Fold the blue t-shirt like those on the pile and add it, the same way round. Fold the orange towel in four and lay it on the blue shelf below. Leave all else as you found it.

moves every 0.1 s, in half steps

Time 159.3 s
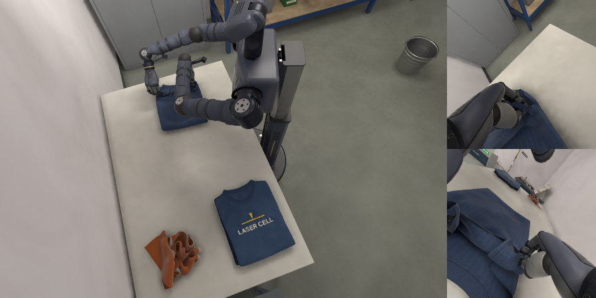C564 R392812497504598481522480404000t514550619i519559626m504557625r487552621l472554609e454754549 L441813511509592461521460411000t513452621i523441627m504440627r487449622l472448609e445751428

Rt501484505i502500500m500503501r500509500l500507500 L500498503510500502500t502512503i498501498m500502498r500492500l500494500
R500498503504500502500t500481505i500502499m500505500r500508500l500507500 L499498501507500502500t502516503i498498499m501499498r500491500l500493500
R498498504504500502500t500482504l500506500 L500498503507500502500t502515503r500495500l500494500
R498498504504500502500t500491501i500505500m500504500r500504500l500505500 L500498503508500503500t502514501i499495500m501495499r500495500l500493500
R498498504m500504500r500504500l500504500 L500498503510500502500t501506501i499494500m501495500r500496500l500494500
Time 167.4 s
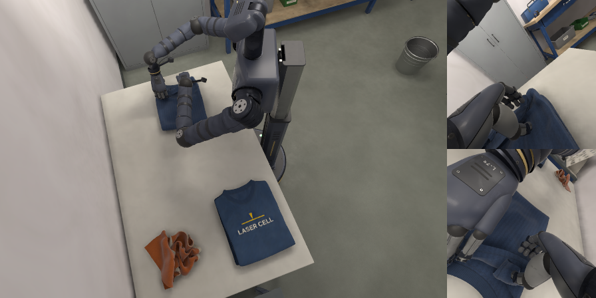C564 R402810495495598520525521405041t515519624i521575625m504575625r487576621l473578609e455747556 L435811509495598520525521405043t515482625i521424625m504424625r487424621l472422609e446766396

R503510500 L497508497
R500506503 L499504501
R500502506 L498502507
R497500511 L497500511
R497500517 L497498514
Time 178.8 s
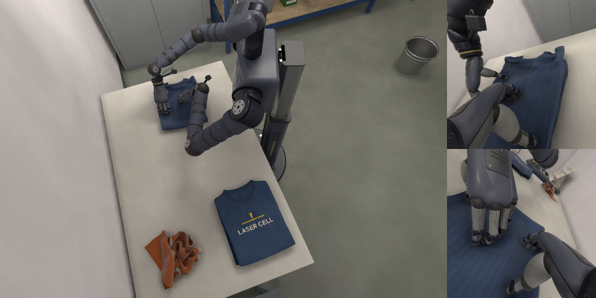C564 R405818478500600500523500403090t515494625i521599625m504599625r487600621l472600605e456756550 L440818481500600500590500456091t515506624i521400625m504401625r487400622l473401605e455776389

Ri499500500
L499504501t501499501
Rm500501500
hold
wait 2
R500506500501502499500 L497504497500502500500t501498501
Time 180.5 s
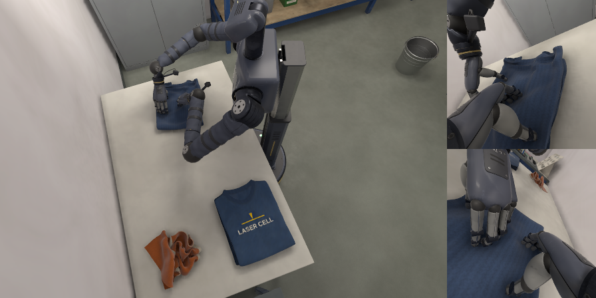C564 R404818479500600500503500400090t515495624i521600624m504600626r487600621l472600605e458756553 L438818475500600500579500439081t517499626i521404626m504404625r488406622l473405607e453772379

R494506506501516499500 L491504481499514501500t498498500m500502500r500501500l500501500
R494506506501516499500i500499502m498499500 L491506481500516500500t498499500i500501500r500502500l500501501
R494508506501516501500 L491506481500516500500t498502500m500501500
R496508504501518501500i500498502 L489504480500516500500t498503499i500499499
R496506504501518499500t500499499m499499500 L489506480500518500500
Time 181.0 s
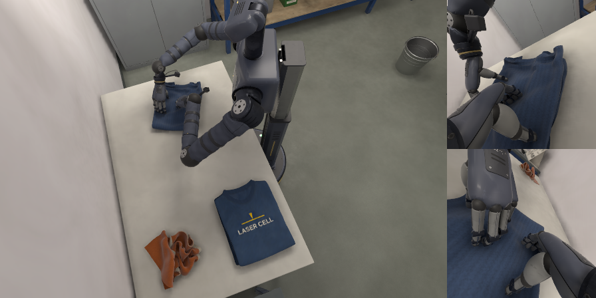C564 R403818479499600500489500401090t515494625i521600625m504600625r487600621l472600605e460756555 L436818471500600500570500429081t517500626i521404626m504404625r488408622l473408608e452767372

R496506504501518499500i500499501 L489506480500518500500t498502499i500499500
R497508503501518499500t500502500i500496501m500498500r500493500l500496502 L489506480500518500500r500501500l499499500
R497506503501514499500t500507502i500493501m500497500l500494503 L492506483500514500500i500501500
Rr500494500 L495504491t499500500
Rt500503501i500497500
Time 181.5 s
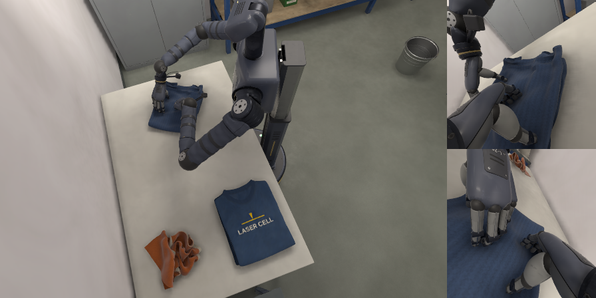C564 R402818480500600500477500403084t515497626i521596626m504597625r487593621l472594607e461756557 L434818467500600500560501420084t516503625i521404625m504404625r488409622l472407608e452763366

R500508503t500501500
Rt500499500i500499500m500500501 Lr500501500
Ri500499500
Rt500499499
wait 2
R500508503501504499500r500499500l500499500 L499506496499502499500
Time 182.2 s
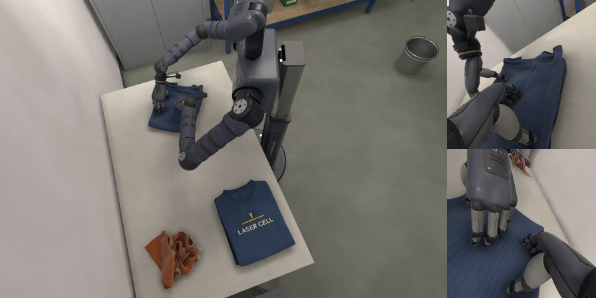C564 R402818480500600500476500403086t515496624i521596625m504597625r487592621l472594608e461756557 L434818467500600500560501420084t516503625i521404625m504404625r488409622l472407608e452763366

R500508506501512499500 L492506488499510499500
R498508507500518500500m500499500l500499500 L488506481499516499500
R498508507500520500500r500499500 L485506478500518500500
R498508504501520499500 L485506478500518500500
R498508504501520499500r500499500 L485506478500520500500
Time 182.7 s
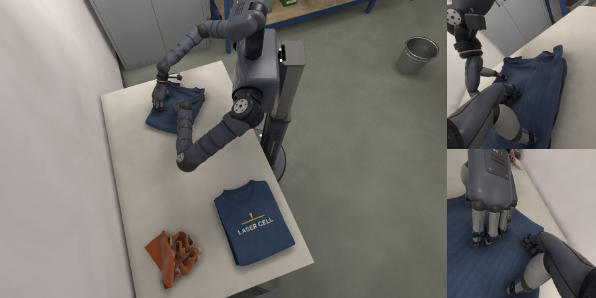C564 R402818480500600500462499407086t514495624i521596625m505597625r487591621l472592608e463756559 L431818463500600500549500413084t516503625i521403625m504404625r488409621l472407608e450758362

R498508504501520499500 L485506478500520500500
R501506504501522499500 L484506480499520499500
R501508504501522499500 L484506480499520499500
R500508503501520499500 L482506478500520500500
R501508501501520499500 L484506480500520500500
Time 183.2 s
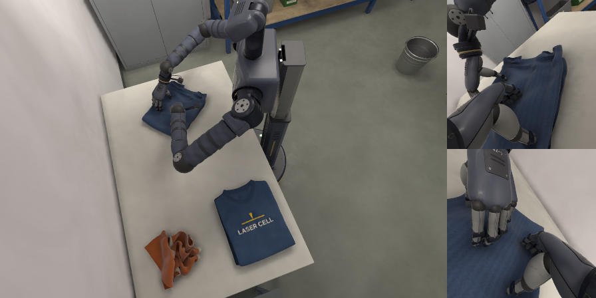C564 R402818481500600500446499416086t514495624i521596625m505597625r487591621l472592608e465757561 L428818458500600500531500405084t517503625i521403625m504404625r488409621l472407608e448751359

R501508501501522499500 L484506480500520500500
R503508503501522499500 L484506480500520500500
R501508504501522499500 L481506480499520499500
R503508503501520499500 L482506481499520499500
R503508503501520499500 L481506483500520500500
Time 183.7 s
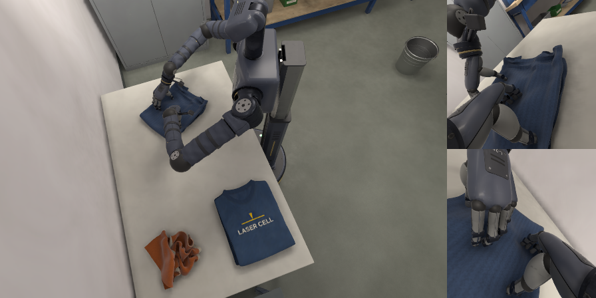C564 R402818481499600500431499428086t514495624i521596625m505597625r487591621l472592608e467759561 L424818454500600500513500401084t517503625i521403625m504404625r488409621l472407608e446745358

R503508503501522499500 L481506483500520500500
R503508500501522499500 L481506483500520500500
R504508499501520499500 L481506483500520500500
R506508500501520499500 L482506484500520500500
R506508500501520499500 L482506484499520499500
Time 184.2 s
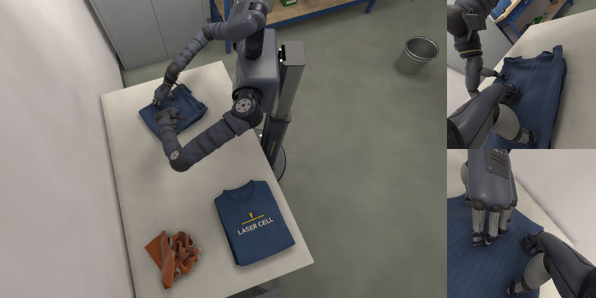C564 R403818480499600500419499442086t514495624i521596625m505597625r487591621l472592608e469762560 L419818450500600500494500400084t517503625i521403625m504404625r488409621l472407608e446745358

R504508499500520497500 L481506485499520499500
R504508499500520497500 L482506487500520500500
R504508499501520499500 L482506487500518500500
R506508497501520499500 L482506487500518500500
R506506497501520499500 L483506488500520500500
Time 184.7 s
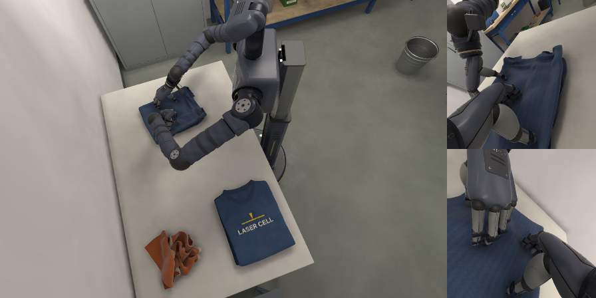C564 R404818480499600500410499457086t514495624i521596625m505597625r487591621l472592608e470766558 L415818447500600500477500403084t517502625i521403625m504403625r488409621l472407608e446746360

R506506497501520499500 L483506488500518500500
R506508497500518497500 L482506490499518499500
R506508497500518497500 L482506490499518499500
R506508497501518499500 L482506490500518500500
R507508496501518499500 L485506490500516500500
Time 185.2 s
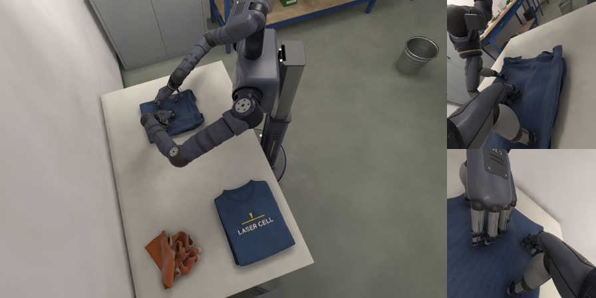C564 R406818479499600500404499473086t514495624i521596625m505597625r487591621l472592608e471770555 L411818444500600500461500408084t517502625i521403625m504403625r488409621l472407608e444747364

R507508496500516497500 L485506490500516500500
R506508494500516497500 L483504491500516500500
R506508494501516499500 L485506493500516500500
R506508494501516499500 L486506494500514500500
R504508496500514497500 L486504494500514500500
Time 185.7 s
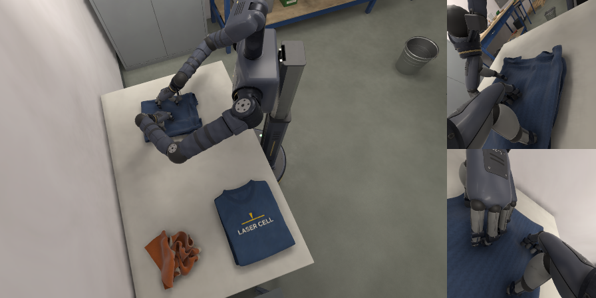C564 R407818477499600501401499487086t514495624i521596625m505597625r487591621l472592608e471773551 L407818443500600500448500414084t517502625i521403625m504403625r488409621l472407608e442748369

R506508494500514497500 L486506494499514501500
R506510497500514497500 L486506494497514500500
R506510497499512499500 L487504493499512499500
R504508496501512499500 L489506494500512500500
R506508494501512499500 L487506495500510500500
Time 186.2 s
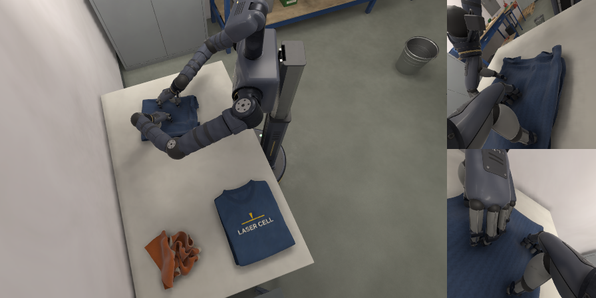C564 R408818476499600500400499499086t514495624i521596625m505598625r487591621l472592608e471775548 L404818441500600500439500421084t516502625i521403625m504403625r488409622l472407608e441748374

R504510496500510497500 L489506497500510500500
R504508496500508497500 L490506496500508500500
hold
L496506498500502500500
hold
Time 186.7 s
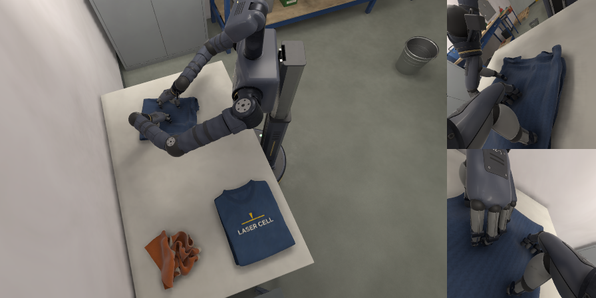C564 R409818475499600501400499504086t514495624i521596625m505598625r487591621l472592608e471777546 L403818441500600500434500425084t516502625i521403625m504403625r488409621l472407608e440748376

hold
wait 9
B498500501
B492500504
B482500510
B471500517
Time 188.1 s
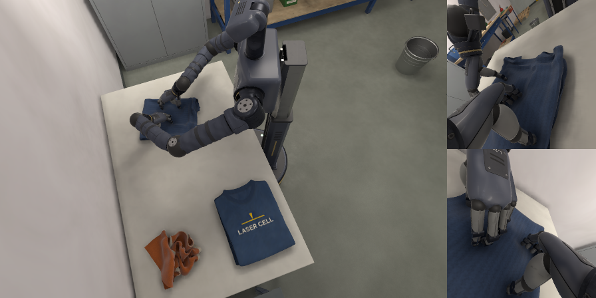C564 R411819474499600501400499503086t514496624i521596625m504598625r487591621l472592608e474776545 L405818440500600500435500424085t514503624i521404625m504404625r488409621l472407608e444748375

B461499524
R509508497 L509504495 B453499529
B446498531
B440498534
R506508500 B436498536
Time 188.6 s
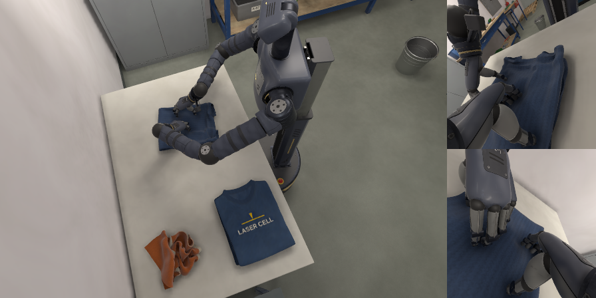C564 R437818460499600501400499492086t514496624i521596625m504598625r487591621l472592608e490777538 L435818425500600500444500417085t514504624i521404625m504404625r488409622l472407608e481748366

B435498537
B434498538
B435498537
B439498535
B444498532
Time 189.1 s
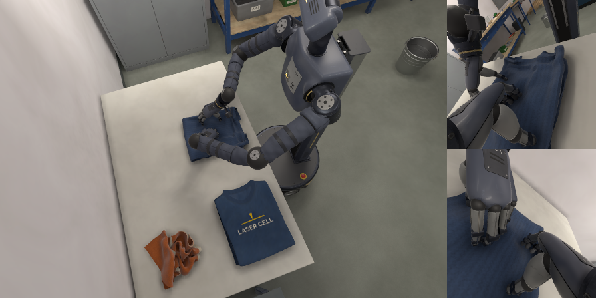C564 R473818448499600501402499478086t514496624i521596625m504598625r487591621l472592608e514777532 L476818413500600500456500410085t514504624i521404625m504404625r488409622l472407608e529748361

B451498528
B459499523
B467499517
R497510503 L496506501 B477499512
B488499507
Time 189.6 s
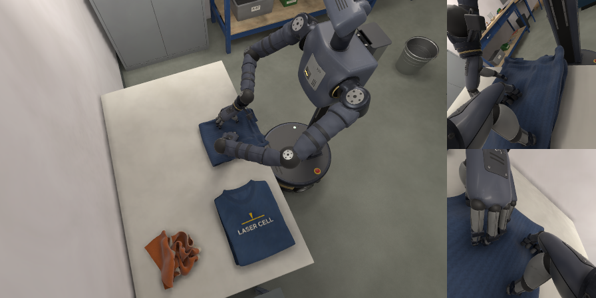C564 R495818443499600500405499470086t515496624i521596625m504598625r487591621l472592608e529777531 L501818409500600500464500407084t514503624i521404625m504404625r488409622l472407608e558748361

L497506500
hold
hold
Ri500499500
hold
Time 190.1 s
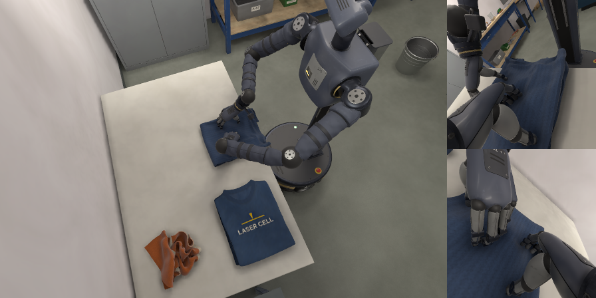C564 R495818443499600500405499470086t515495624i521595626m504596625r487591621l472592608e529777531 L502818409500600500464500407084t515503625i521404625m504404625r488409622l472407608e559748361

hold
R497502500500500500500r500499500 L497502500 B500500500
hold
Rt500502500 L499502499
R500504500
Rl500499501
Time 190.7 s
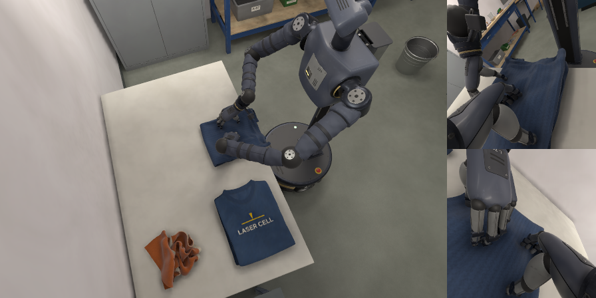C564 R495818443499600500405499470085t515495624i521595625m504596625r487590621l472592608e529777531 L501818409500600500464500407084t515503625i521404625m504404625r488409622l472407608e559748361

Ri500499500m500499500
Rr500499500
Rt500502501 L501504501
R504504502i500499500 L504502502
R508504503 L507502502
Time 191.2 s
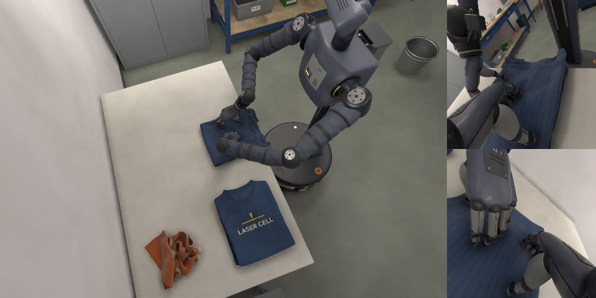C564 R495818443499600500405499470084t515495624i521594625m504595625r488589621l472591609e530777531 L502818409500600500464500407084t515503625i521404625m504404625r488409622l472407608e559748361

R510504504 L508504503
R513504505 L513504505
R514504506 L514502503
R514504506 L514502503
R513504505 L513502505
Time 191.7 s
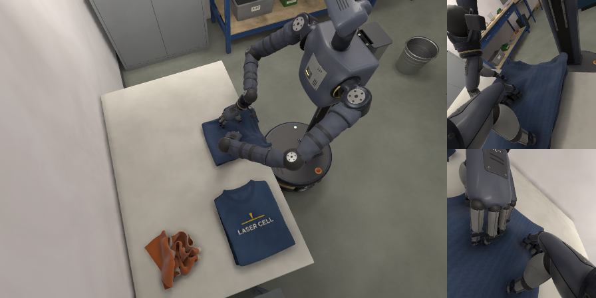C564 R498818444499600500405499470082t515497625i521594625m504595625r488589621l472591609e531777532 L505818410500600500464500407084t515503624i521404625m504404625r488409622l472407608e561748358

R508504503 L508504503
R507504502 L506504503
L504502502
R504504502
hold
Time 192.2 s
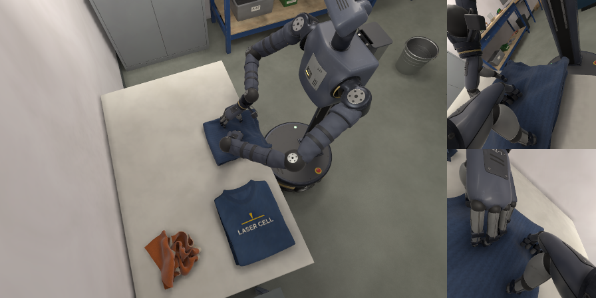C564 R500818444499600500405499470082t515497625i521594625m504595625r488589621l472591609e531778533 L506818410500600500464500407084t515504624i521404625m504404625r488409622l472407608e562748358

hold
hold
R501502501 L500500500
R501498501 L501496499
R501494501 L503492500
R501492501 L501490501
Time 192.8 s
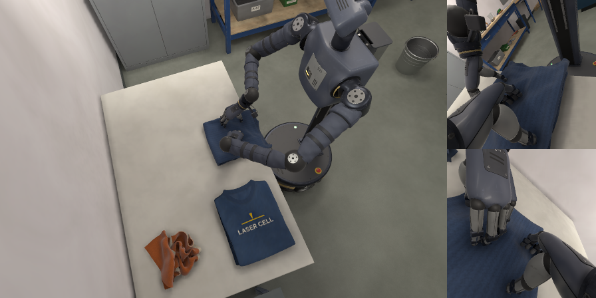C564 R500817445499600500405499470082t515497625i521594625m504595625r488589621l472591609e531778533 L506817410500600500464500407084t515503625i521404625m504405625r488409622l472407608e562748357

R500490500 L500490500500498500500
R500488500 L500488500
R501488499 L501488501500498500500
R503486500t500497500i500506500m500504500r500510500l500508496 L501486501500496500500t500503500i500496500m500496500r500491500l500493497
R503486500 L500486500
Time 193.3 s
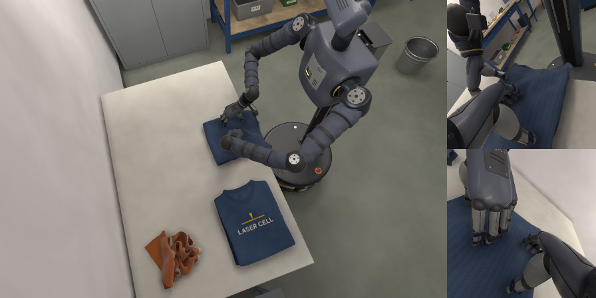C564 R500814445499600500405499470087t515495625i521598625m504597625r487595622l473594607e530777533 L506813411500600500467500406087t515505625i521401625m504403625r488404622l472403606e562746356

R501486501r500508500l500507497 L501486499500496500500i500498500r500493500
R499484501501498499500 L501484499500494500500
R498482504m500502500r500502500l499504498 L500482497500490500500t500501500i500499500m500499500r500499500l500499499
R500480506499498499500 L500480497500486500500i500499500r500499500
R498480507499496499500t500499500i500501500l500502499 L502480496500484500500i500499500m500498500e512484480
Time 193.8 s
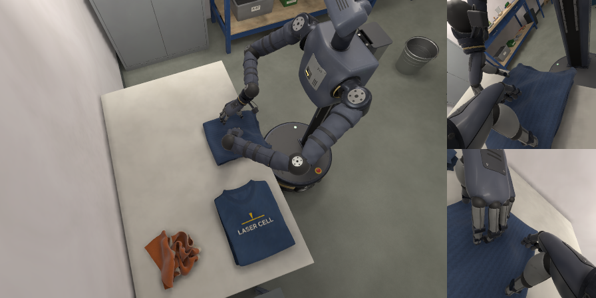C564 R500809446500600500405500468091t515494625i521600625m504600625r487600622l472598606e529776533 L507809410500600500475500403092t515507625i521400625m504400625r488400622l473403606e564745353

R497480508500494500500r500501500 L503480494500480500500r500499500
R497480511500494500500t500499500i500501500m500501500r500502500 L502480493500476500500t500501500i500499500r500498500l499496498
R497478511500492500500t500499500i500501500r500501500 L502480493501474501500r500499500
R497480511500492500500t500499500i500501500m500502500r500501500l500501499e490480518 L503480492501472501500t500501500m500499500r500499500l499496498
R497482514500492500500t500499500 L503482492501470499500
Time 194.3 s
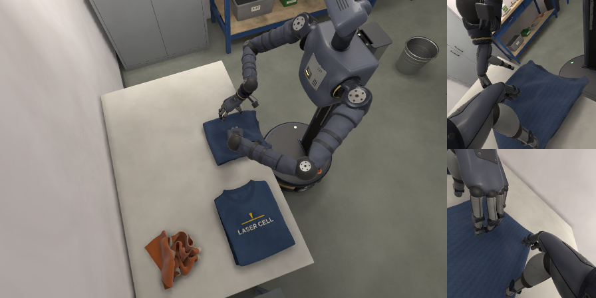C564 R499804449500600500408500462094t515492624i521602625m504602625r487602622l473600605e527772537 L507803408500600500500500400094t515508624i521398625m504399625r487398622l472401605e570741346

R497482514500490500500t500499500i500501500r500501500 L502484493501470499500t500501500i500499500m500499500r500499500l500497498
R495484513499488501500 L503484492503468500500
R497486514497488503500t500499500r500501500l499504498 L504484490504466502500m500499500r500499500
R500488511498490504500 L504488493504468502500e527488477
R500492508498492504500 L503492494504474502500e522488482
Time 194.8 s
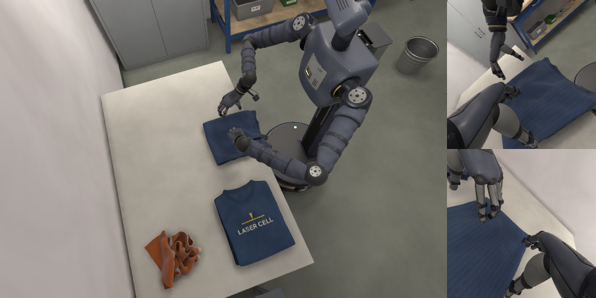C564 R498800452497600499412497452096t515491624i521603625m504602625r487603622l472601604e527768544 L508799406499600503529503404096t515509624i521397625m504398625r487397622l473402605e577738339

R498494507497492506500 L503494494506478503500
R498494510497492506500m500501500 L503494494506480503500t500501500m500499500l499496498
R498494510496492504500 L504494496507478502500
R498494510496492504500 L504494496507476502500
R500494508497490506500 L504496493506476503500
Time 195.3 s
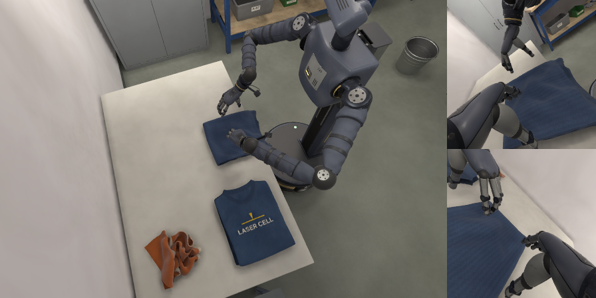C564 R498798454493600495416491446096t515491624i521603625m504603625r487603622l472601604e528766549 L509798405496600508549509413096t515510624i521397625m504397625r487397622l472399604e584737335

R500494508496490507500t500499500i500501500r500501500 L503494494506478503500i500499500r500499500
R498494510496492507500 L504494496507476504500
R498494510496492507500 L504496496506476506500
R500494508494490506500 L504496496506476506500
R498496510494490506500m500501500l500502499 L504494496506476506500t500501500m500499500l500498499
